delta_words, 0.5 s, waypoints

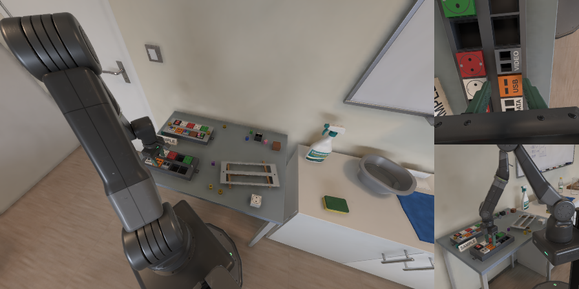R -294 671 468, 0 100 0, -30 0 -95, 52. Base. Head -43 50. Camera 737, 0 76 64, 100 0 0

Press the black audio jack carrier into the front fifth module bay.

R right 182 up 1 away 66 cw 1 open 4 B500500500
